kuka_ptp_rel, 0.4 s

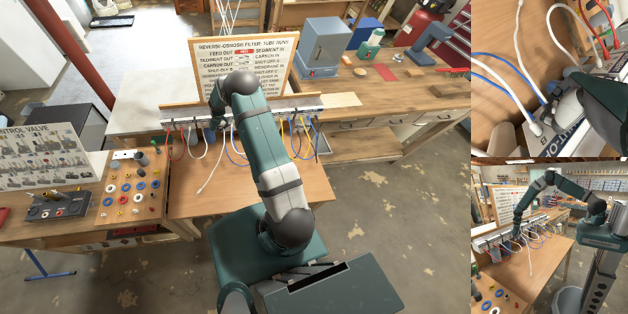R joints -4 57 83 26 -86, 660 5 198, 19 -59 -78, 15 81 -57, 0, tips 19 37 106, 19 53 108, 7 45 63. Torso joints 843. Base. Head -18 58. Camera 2 153 980, 50 -16 -85, -31 -95 0

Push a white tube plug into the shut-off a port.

PTP_REL {A1 -0.24, A2 -1.59, A3 3.64, A4 -2.20, A5 0.22}
GRIP(20.2)
SET_thumb({thumb_x -3.0, thumb_y -30.5, thumb_z 11.4})
SET_index({index_x -6.0, index_y 35.7, index_z 9.9})
SET_middle({middle_x -1.0, middle_y -1.3, middle_z 9.5})
SET_base({forward 0.4, left 0.0, turn_left -0.03})
